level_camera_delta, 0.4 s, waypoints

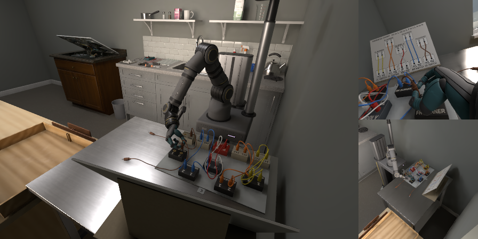R 20 456 582, 65 46 -60, -68 0 -74, 2, tips 15 28 91, 15 48 92, 6 38 52. Base. Camera 621, 1 49 87, 100 -1 0

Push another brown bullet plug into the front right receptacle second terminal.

R499503500500502500498t500508496i501493496m500500500 B501499500
